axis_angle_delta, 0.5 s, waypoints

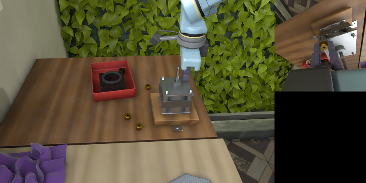R 450 -299 107, -1 0 -100, 18 98 0, 16. Camera 618 215 463, -5 -77 -63, -100 6 1

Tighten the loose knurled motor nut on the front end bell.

position: -0.5 0.5 0.0; rotation: 0.00 0.00 -1.00 57.4; gripper: 0.0
